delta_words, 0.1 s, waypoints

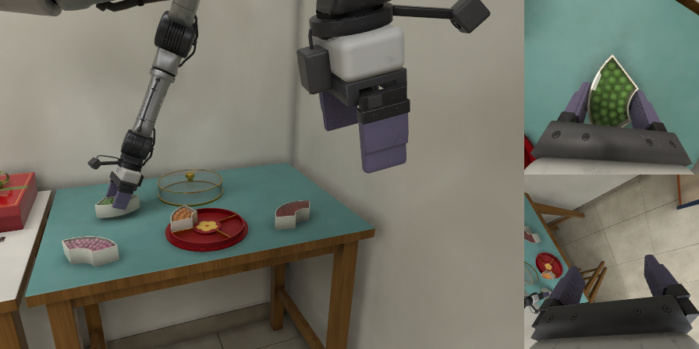R 99 97 377, 21 96 16, 19 12 -97, 94. L -420 470 1024, -36 90 -25, -57 0 82, 63. Base. Camera 1317, 0 35 94, 100 -1 0

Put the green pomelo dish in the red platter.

R left 1 down 1 away 1 L right 15 up 26 near 4 ccw 5 close 4 B500500500
